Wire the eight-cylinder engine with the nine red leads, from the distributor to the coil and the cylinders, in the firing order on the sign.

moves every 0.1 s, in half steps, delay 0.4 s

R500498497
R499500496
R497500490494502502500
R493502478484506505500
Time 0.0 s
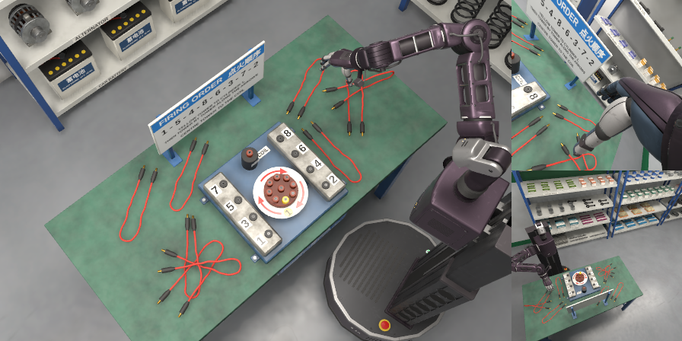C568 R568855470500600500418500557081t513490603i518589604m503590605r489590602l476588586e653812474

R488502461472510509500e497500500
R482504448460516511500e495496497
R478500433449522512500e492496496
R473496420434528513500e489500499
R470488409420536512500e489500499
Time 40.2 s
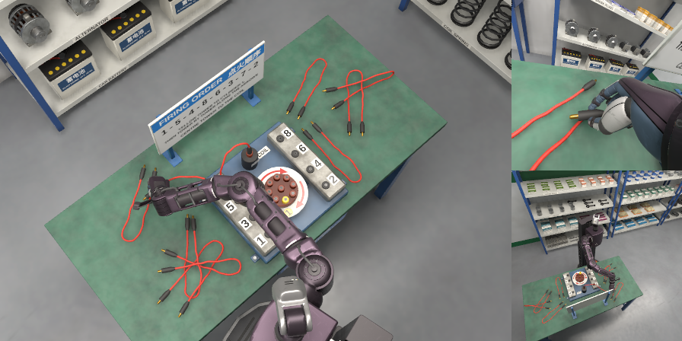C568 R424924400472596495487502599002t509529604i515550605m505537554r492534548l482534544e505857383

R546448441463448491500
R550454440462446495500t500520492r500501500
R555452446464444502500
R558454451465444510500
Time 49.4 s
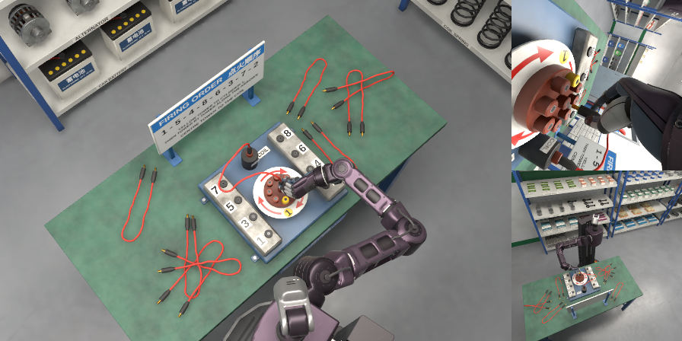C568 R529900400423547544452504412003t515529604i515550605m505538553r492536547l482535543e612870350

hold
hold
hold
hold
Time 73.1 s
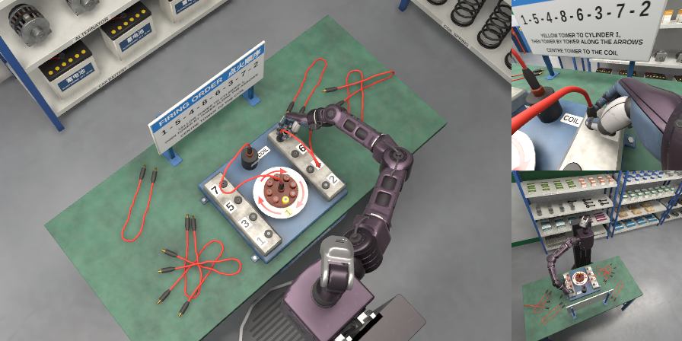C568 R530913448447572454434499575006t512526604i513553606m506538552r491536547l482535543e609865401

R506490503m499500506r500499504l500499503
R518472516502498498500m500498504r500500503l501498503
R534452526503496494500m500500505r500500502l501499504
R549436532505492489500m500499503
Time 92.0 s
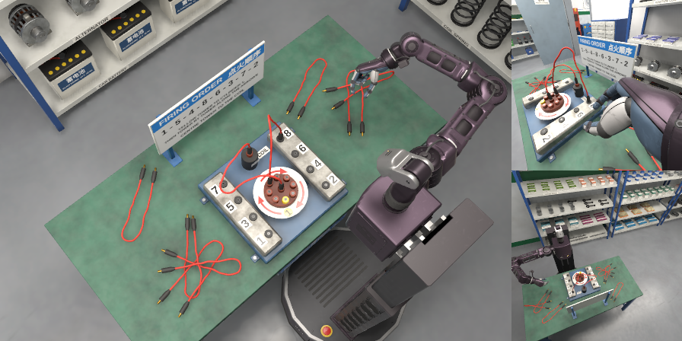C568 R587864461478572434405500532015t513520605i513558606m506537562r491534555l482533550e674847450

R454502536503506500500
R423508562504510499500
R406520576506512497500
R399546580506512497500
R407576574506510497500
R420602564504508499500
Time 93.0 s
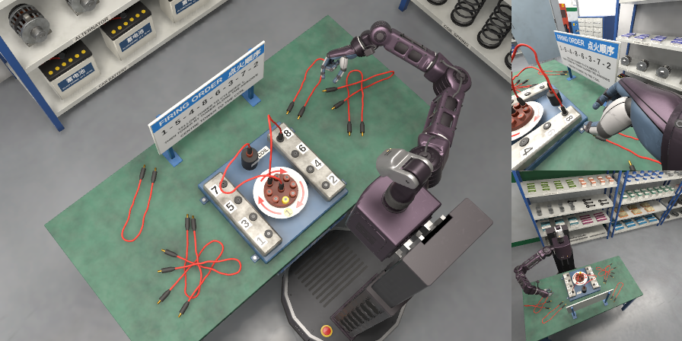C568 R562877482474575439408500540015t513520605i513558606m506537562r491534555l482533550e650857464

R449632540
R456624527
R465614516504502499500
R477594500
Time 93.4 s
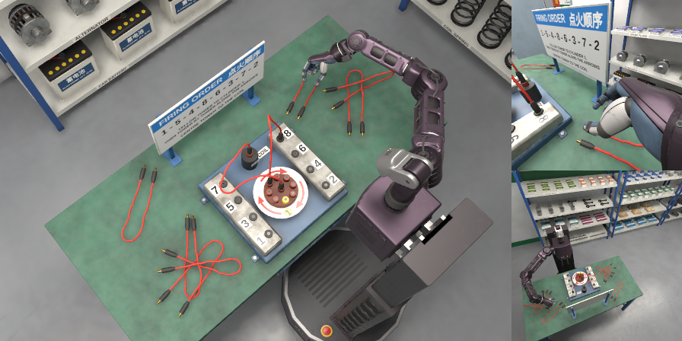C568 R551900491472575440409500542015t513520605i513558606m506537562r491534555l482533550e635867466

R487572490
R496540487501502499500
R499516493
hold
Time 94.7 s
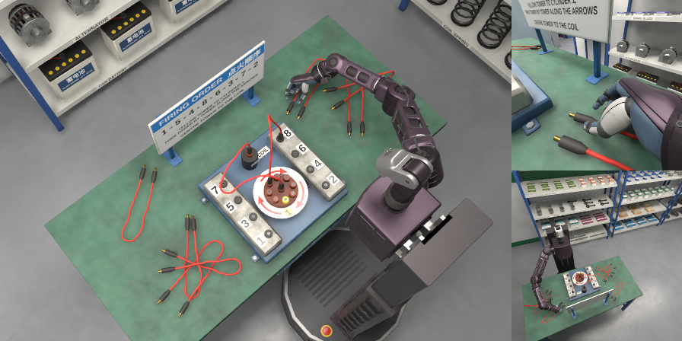C568 R541931490472576441410500543015t513520605i513558606m506537562r491534555l482533550e620881462

hold
Rt499505500i500494500
hold
Rt499505500i500493500
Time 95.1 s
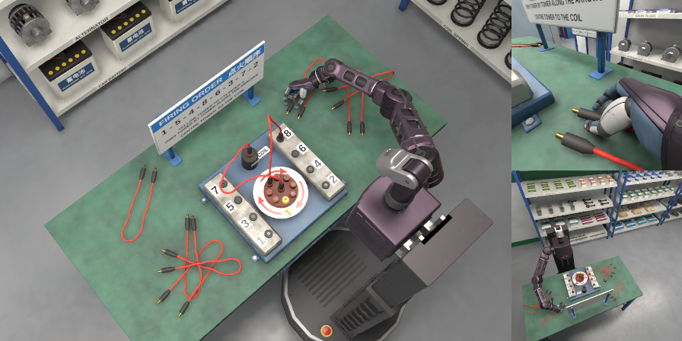C568 R540935489472575441410500543012t513522605i513556606m506537562r491534555l482533550e618883461

Rt500505500i501493500
Rt500504499i501495499
Rt501510497i502490496m500500498r500500498l501500499
Rt501511496i502488495m500500497l501500498
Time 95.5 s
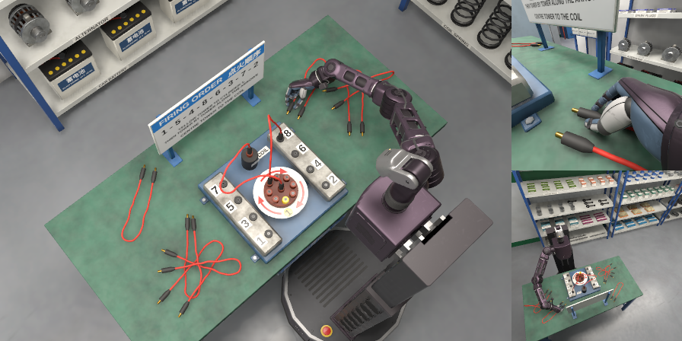C568 R540935489472575441410500543006t513526605i513552606m506537562r491534555l482533550e618883461

Rt500507497i501493497r500500497
Rt500507498m500500497l500500498
Rr500500498l500500498
Rm500500497r500500498
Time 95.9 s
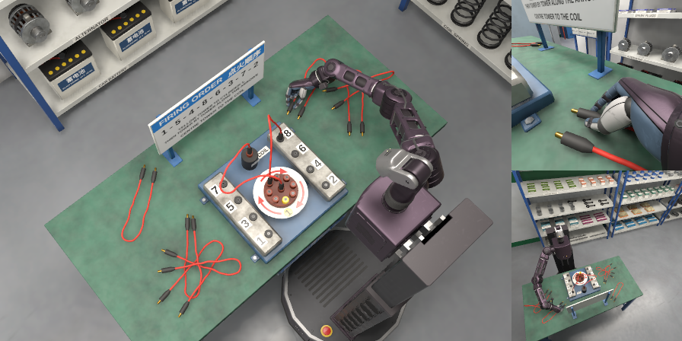C568 R540935489472575441410500543004t513527605i514550606m506537560r491534554l482533549e618883461

hold
R500484497503496500500t501511497i501490497m500500497r500500498l500501498
R497458497506490497500t501514495i502487495r500500498
R499434493514480494500m500500498
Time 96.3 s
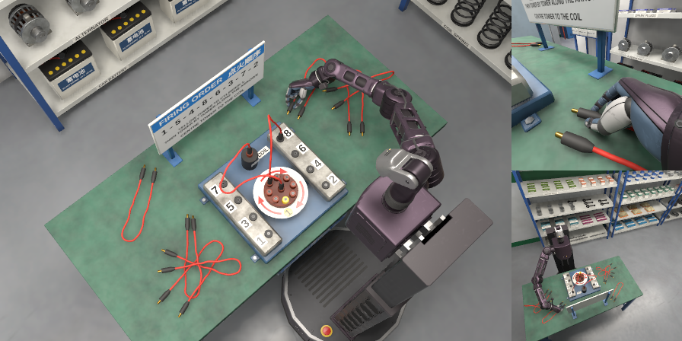C568 R540935489472575441410500543005t513526604i513550605m506537557r492534551l482533546e618883461

R500420483525468491500i502486495m500501498r500501498l500501498
R501424473534456491500t502517494i503483493
R503434469537450491500t502520493i503481492
R502446466538448493500t502522491i504478490r500501499
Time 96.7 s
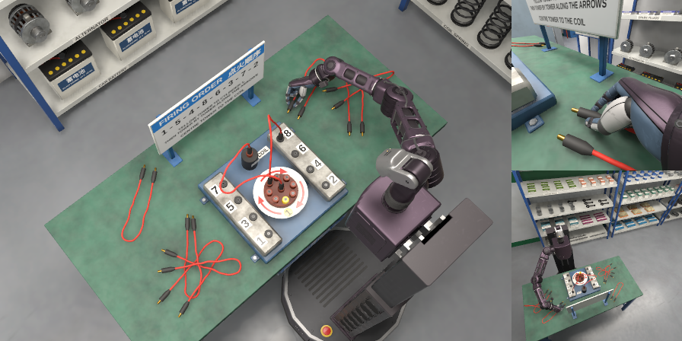C568 R540929488477578442407500537004t513527604i513550605m506537555r492534549l482534545e619880463

R504454465540448497500t503525490i503475488e506462511
R507456462540448502500t506526488i499473485e513464510
R508458463540448505500t509524489i502475487r500501499
R510460462538448507500t509517494i502483493m500500499
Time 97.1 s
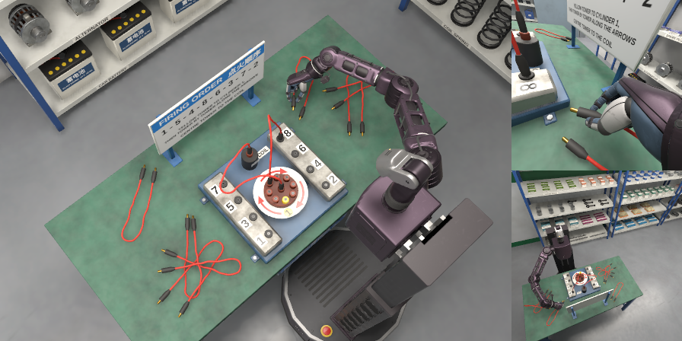C568 R541917484497591458400500508002t511528604i520549606m506538553r492535548l482535543e621871466

R508460460538448510500t508513496i501487495
R510460462537448514500
R511460463536450518500t502514495i502487495
R512462462533450521500t499514495
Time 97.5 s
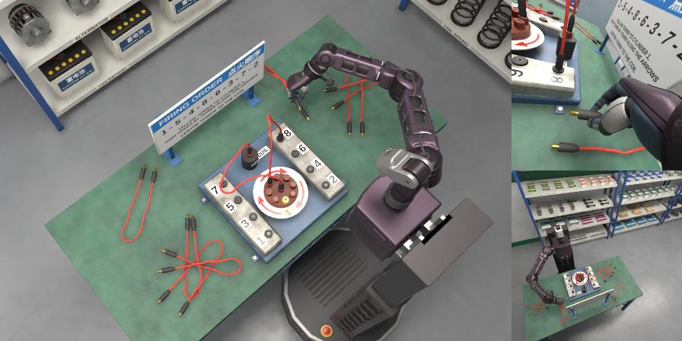C568 R543909478504599484404500474004t511527604i513549605m506538553r492536547l482535543e623865468

R511464460531448522500
R512466459529448525500
R514468457527448527500
R517470457524448529500
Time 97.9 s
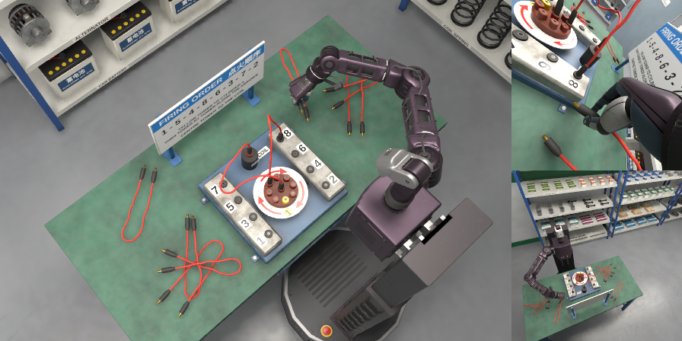C568 R545902472495600508418500443004t516527604i513549605m506538552r492536547l482535543e628863468

R519472455522448532500
R519478452519448535500t499516495i503483494e542502491
R521482447516448535500t499515495i503485494
R521490439513448538500t499518494i503482493
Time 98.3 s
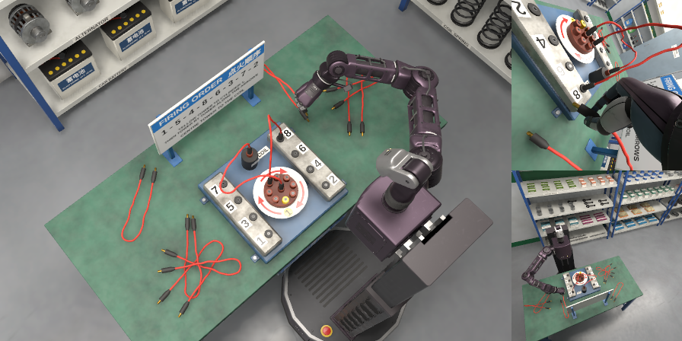C568 R547896465472594520442500419004t515527604i513550605m506538552r492536547l482535543e635863467

R523500428510448538500t500521492i504479491
R520514416506448540500t501524490i505477489
R513530412505450538500t501526489i505474487
R492544419502454535500t500524490i505476488
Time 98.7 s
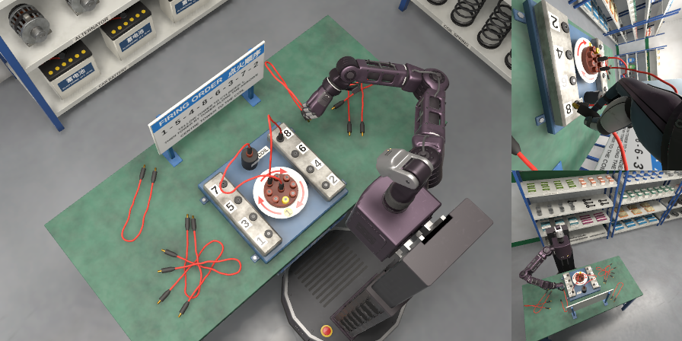C568 R550892455445582516472500404004t515527604i513549606m506538552r492536547l482535543e643864465

R467554440499462527500t499515495i503484494
R450556462497472520500t498513496i502486495
R446550481497482514500e445544496
R459536491499490510500
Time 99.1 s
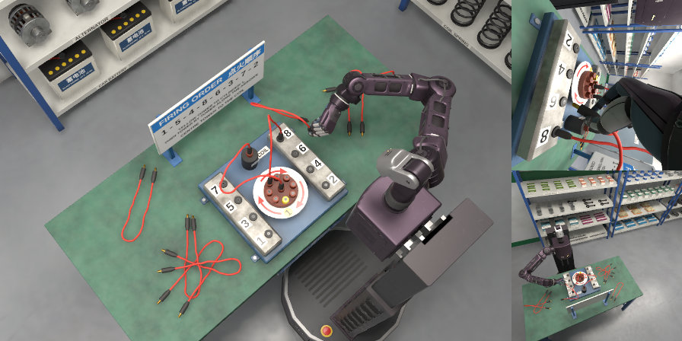C568 R552896439424565497504500400003t515528604i513549606m506538552r492536547l482535543e647871462

R477518495t500517494i503483493
Rt500515495i503484494
R500500497501500499500t500514495i503486494
hold
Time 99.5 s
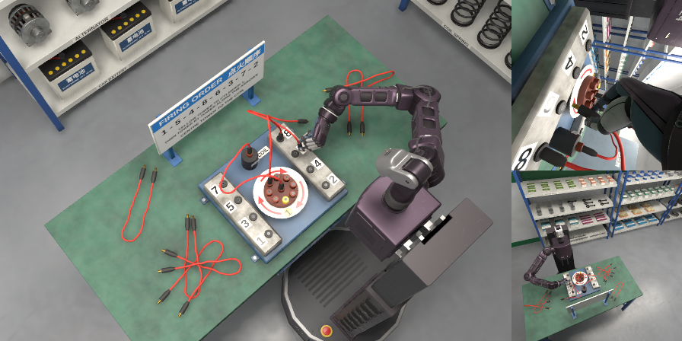C568 R543905434419556484519500402004t514527605i513550606m506538552r492536547l482535543e637880461

Rt499514495
Ri501486495
hold
hold
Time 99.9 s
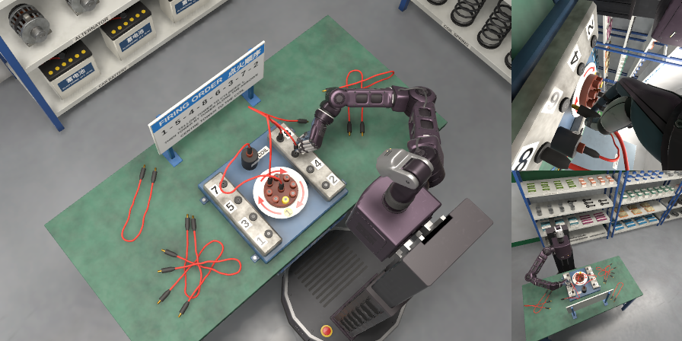C568 R542906434419556484520500402004t514527605i514549605m506538552r492536547l482535543e637880461

hold
hold
R500502497500500506500
R499506496502500510500
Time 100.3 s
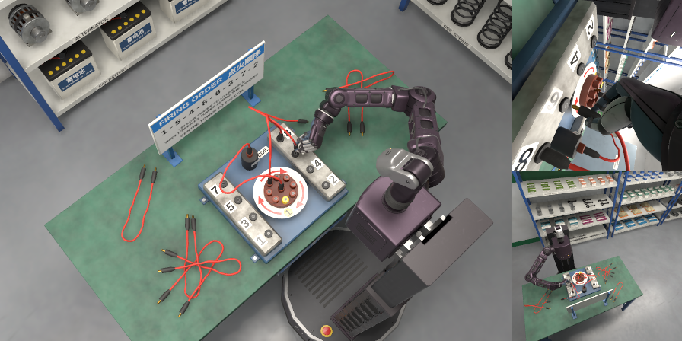C568 R542906434419556484520500402004t513527604i513550606m506538552r492536547l482535543e637880461

R499508496502500513500
R499508496503500511500
hold
R500502497501500504500
hold
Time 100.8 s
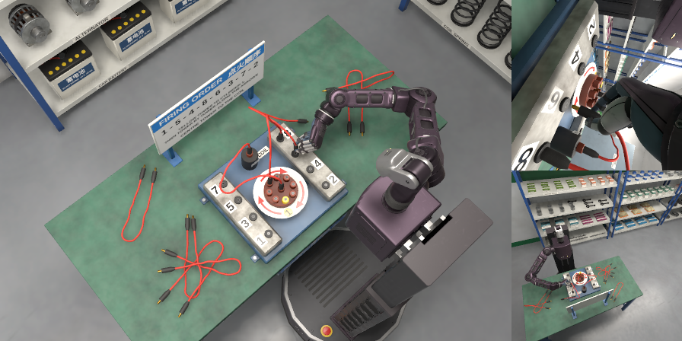C568 R542906434417553484520501402004t513527604i513550606m506538552r492536547l482535543e638882460

hold
hold
R497506497
R499514496
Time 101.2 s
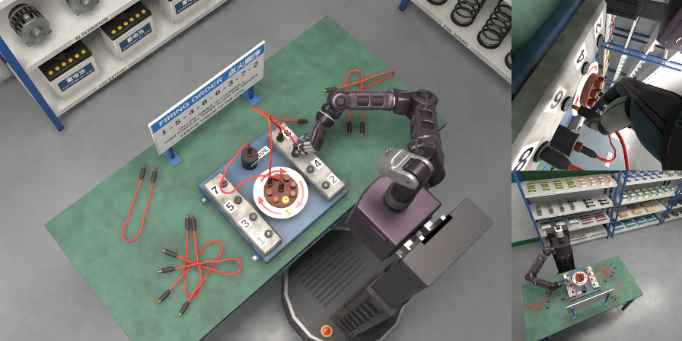C568 R542907433414549484519503402004t513527604i513550606m506538552r492536547l482535543e639883459

R499518496
R500516497
R500510497
Rt502513496
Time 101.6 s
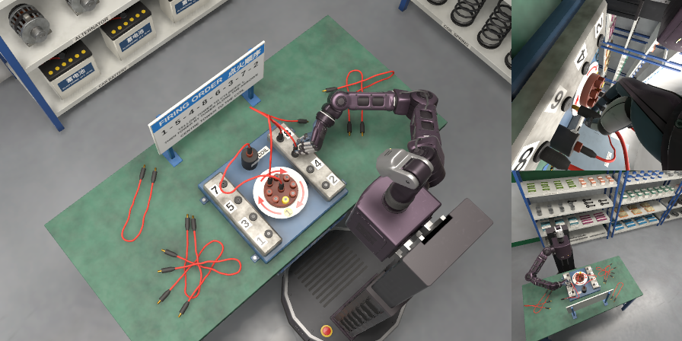C568 R542908433414549484519503402004t513527604i513550606m506538552r492536547l482535543e638883459

R499504499t503516494i503483493m500500501
Rt504519493i504480491
Rt505522491i505477489
R499502499501500493500t505524490i505475488
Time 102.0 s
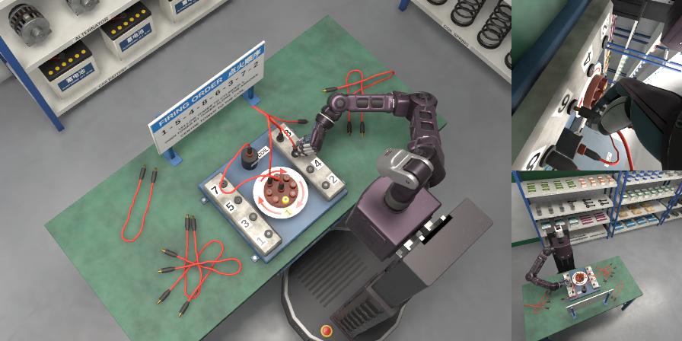C568 R542910433414549484519503402004t511527604i513550606m506538552r492536547l482535543e639884458

R497502500503500486500t505526489i505474487
R497502500504500476500t505525489i505475488
R497502500507502467500t505524490i505476488
R497506500507502465500
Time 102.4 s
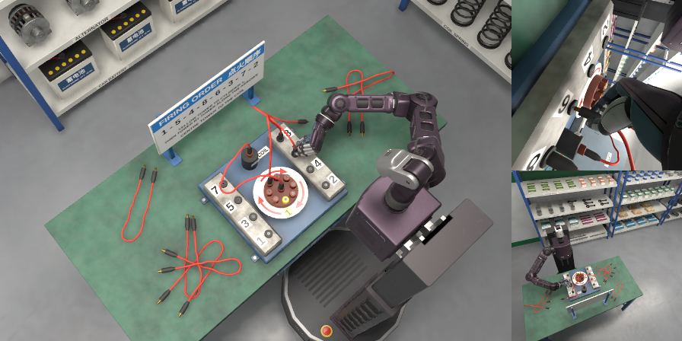C568 R542910433414549484519503402003t511528604i513549605m506538553r492536547l482535543e638884459

R497510503507502470500
R497518506504500482500
R499526507
R500528506
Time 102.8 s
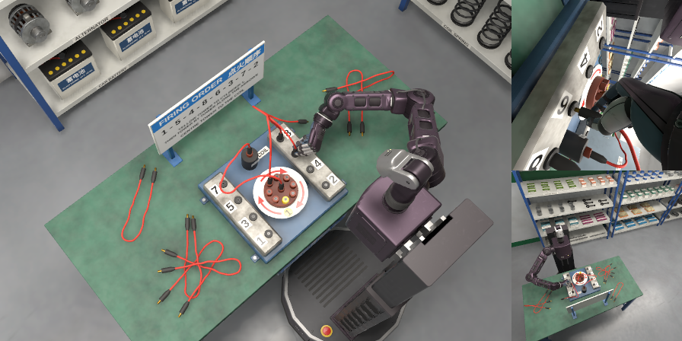C568 R542910433423562487519503402003t511528604i513550605m506538553r492536547l482535543e634880461

R500526506t505523491i505476489
hold
hold
R496514504501502496500
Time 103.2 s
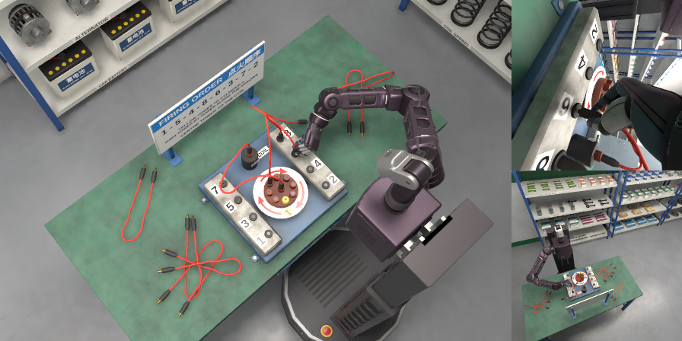C568 R542912434429569488520503402003t510528604i513550605m506538553r492536547l482535543e631880462

hold
hold
R497502500
R497492494e500488506
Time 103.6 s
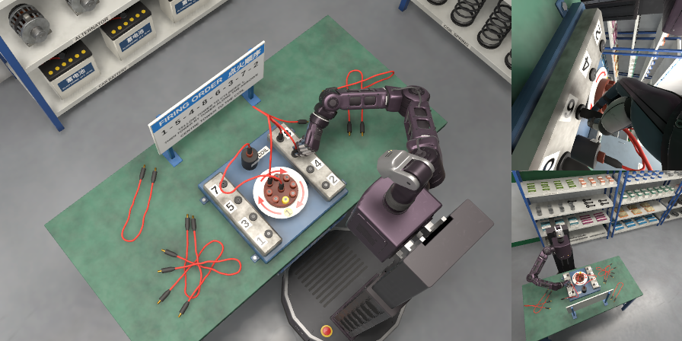C568 R542913434429570488520503402003t509529604i513550606m506538553r492536547l482535543e631880462

R497492494
hold
Rt502517494i503484494
Rt501511496i502490496m500500499
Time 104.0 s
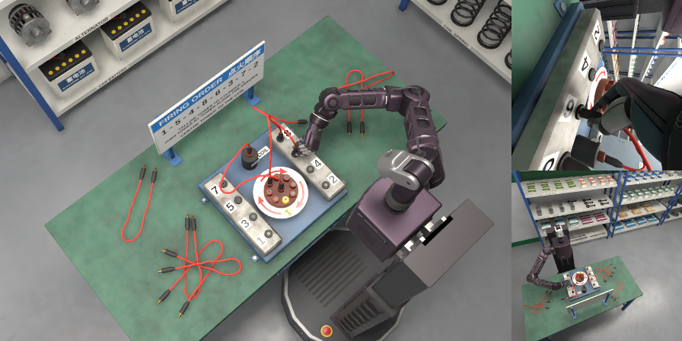C568 R542912434430571488519503402003t511528604i513550605m506538553r492536547l482535543e631879462

Rt500514495i502487495
Rt500507498i500493498m499500500
Rt500501500i500499500m500500501
Rt500498500i500502500
Rt500496500i500504500
hold
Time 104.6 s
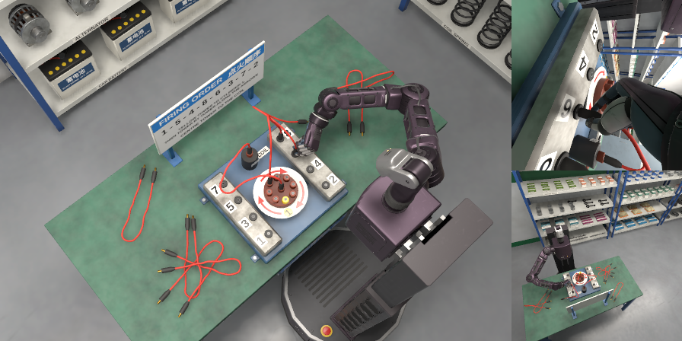C568 R542912433430571489519503402005t512526604i513550606m505538552r492536547l482535543e631878463

Rt500497500
Rt501500500i500502500m500499504r500499504l501498502
Rm500500504r500499503l500499502
R508492500m499499506r500498506l500498505
R523476503m499501503r500500503l500500503
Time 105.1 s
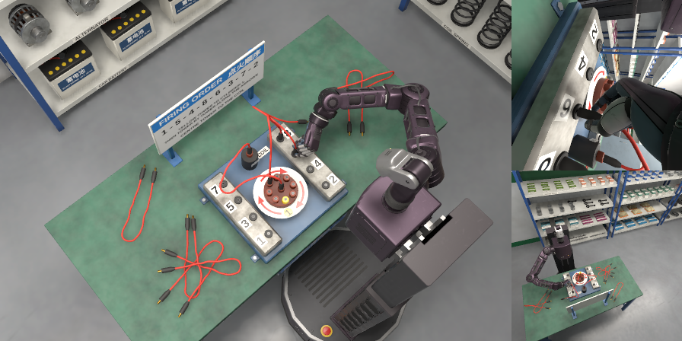C568 R542912433430571489519503402011t512523605i513554606m506538553r492536547l482535543e631878463

R541456507500502500500m500500502r500500503l500500502
R554442508500504500500m500500502r500500502l500500501
R562436516500512500500t500497500i499503500m500500502l500500501
R565434528499526501500l500500501
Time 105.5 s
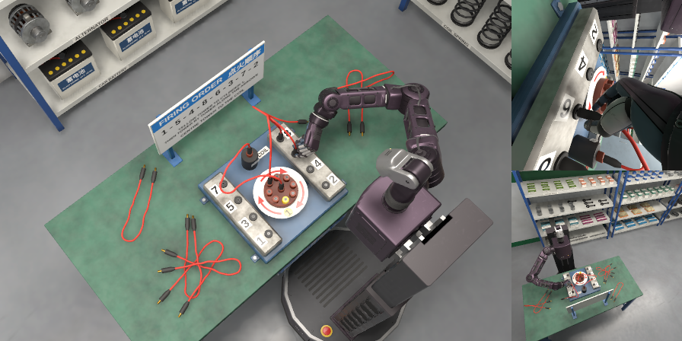C568 R543911434430571489519503402011t512523605i513555606m505537558r492534551l482533546e633877463

R563448539497540500500m500500501r500499502l501500502
R557470545497548500500
R549502550497554500500m500499501
R543530550497554500500
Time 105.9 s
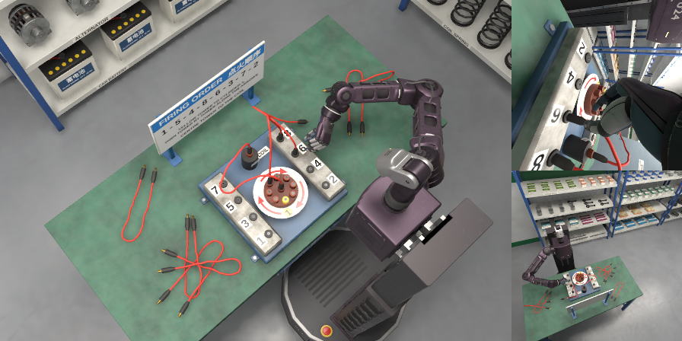C568 R553900437430571493514503401013t512522605i513557606m505537561r492534554l482533548e646870463

R536540543497548500500
R524534527499536501500
R511520514500524500500
R504510504500512500500
